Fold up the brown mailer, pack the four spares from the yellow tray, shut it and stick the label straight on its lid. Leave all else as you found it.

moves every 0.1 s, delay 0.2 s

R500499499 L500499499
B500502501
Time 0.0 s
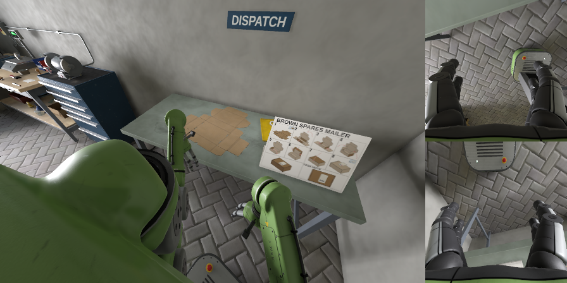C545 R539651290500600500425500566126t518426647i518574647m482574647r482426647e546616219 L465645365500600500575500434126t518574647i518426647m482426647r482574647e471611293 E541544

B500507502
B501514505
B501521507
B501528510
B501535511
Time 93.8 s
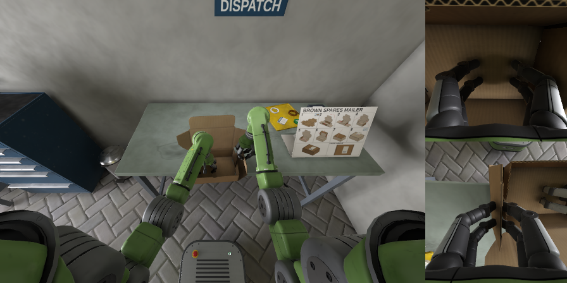C550 R540650354495600500400495492000t518494646i518508646m482508647r482494647e549609281 L492679349501600502400501494053t519533647i518463647m482467646r482535647e464620277 E500550

R480500500 Li500489502
R490501501 Li500490502r500503502
R502502502 Li500491502
R513503503500500500500 Li500492502
R522507503500500499500t500510495i500484492r500516493 Li500493503
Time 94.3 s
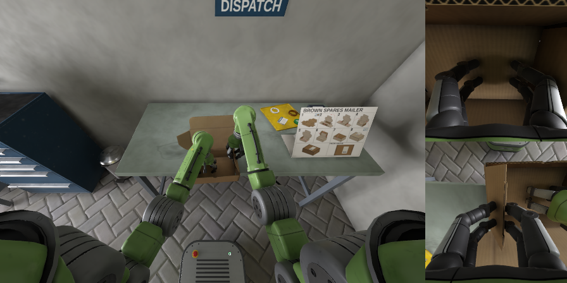C550 R530649353497600500400497492000t518494646i518509647m482509647r482494646e544607281 L492679350501600501400501494054t518533646i518463647m482466647r482534646e465620277 E500550

R526512504500500499500 Li500494503r500502502
R524514504 Li500495503
R518515503t500507497i500489495m500487494r500510495 Lt500501500
R509510502t500502499i500497499m500497499r500503499 Li500495502r500501502
R503505502t500499500i500501500m500501500r500499500 Li500496502
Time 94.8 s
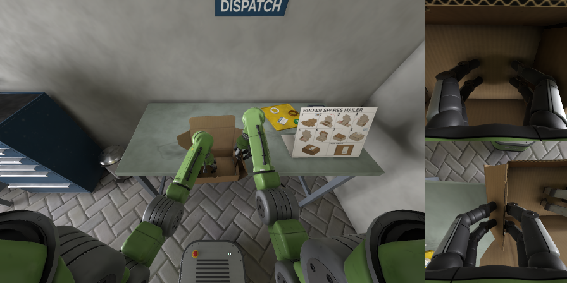C550 R540652354498600500400498492000t518495646i518509647m482509647r482494646e548610281 L492679350501600501400501494053t518533647i518463647m482466647r482535647e464620277 E500550

Rt500498500i500501500m500501500r500498500 Lr500500502
Rt500498500i500501499m500501499r500498500 Lt500499500i500497502
Rt500497500i500502499m500502499r500497500 Li500498502r500499502
Rt500492500i500506499m500506499r500492500 Li500499502
Rt500486500i500511500m500511499r500485500
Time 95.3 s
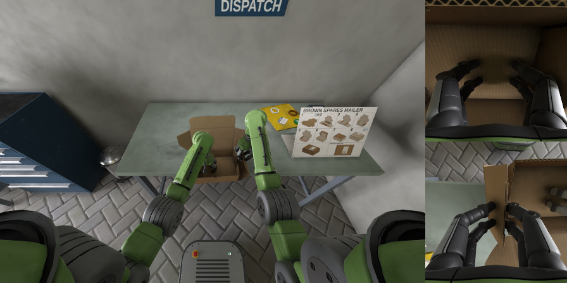C550 R543655355498600500400498492003t518493646i518512647m482511648r482492646e549611281 L492679350501600501400501494054t518534647i518463647m482466647r482535647e465620277 E500550

Rt500483500i500515500m500515500r500483500 Li500500501
Rt500487500r500486500 Li500501501r500498501
Rm500508500
Li500502501
R498499501 Li500503502r500497501
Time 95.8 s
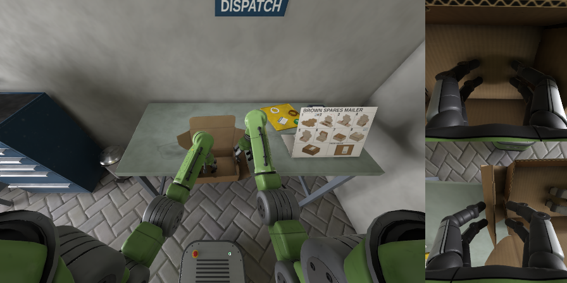C550 R543655355498600500400498492034t518475646i518525646m482525647r482476647e549611281 L492679350501600502400501494053t518533647i518464647m482466647r482535647e465620277 E500550

R495492501
R492483501500500502500 Li500504502
R488472501499500505500 Li500505502r500496501
R493470501499500509500t500495500i500504500m500504500r500496500
R514478503498500517500t500490500i500510500m500510500r500490500 Li500506501r500495501
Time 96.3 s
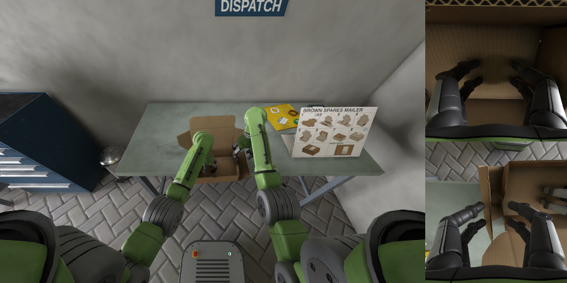C550 R540650354496600500400496492040t518472646i518528646m482528647r482472647e548609281 L492679350501600501400501494053t518533647i518464647m482466647r482535647e465620277 E500550

R535492505497500524500
R545503506497500527500 Lt501500500i500507501r500495501
R545511505498500528500 Li500508501r500494501
R542517505498500528500 Li500508501
R535518504498500524500 Li500508501r500493501
